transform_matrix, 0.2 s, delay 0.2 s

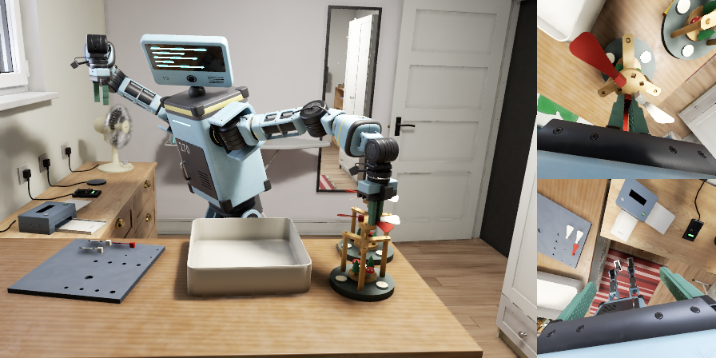R 412 -132 490, 0 0 -100, 0 -100 0, 110. L -82 844 223, -1 0 -100, -100 8 1, 10. Base. Camera 871 1632 666, -56 -78 -27, -82 58 3
right matrix: 1.000 0.002 -0.002 0.412 0.002 -1.000 0.001 -0.132 -0.002 -0.001 -1.000 0.490; gripper: 0.110
left matrix: -0.081 -0.997 -0.006 -0.082 -0.997 0.081 -0.004 0.844 0.005 0.006 -1.000 0.223; gripper: 0.010
base: 0.000 0.000 0.000

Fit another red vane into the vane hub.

right matrix: 1.000 0.002 -0.001 0.412 0.002 -1.000 0.001 -0.132 -0.001 -0.001 -1.000 0.490
left matrix: -0.081 -0.997 -0.006 -0.081 -0.997 0.081 -0.004 0.844 0.005 0.006 -1.000 0.224; gripper: 0.025
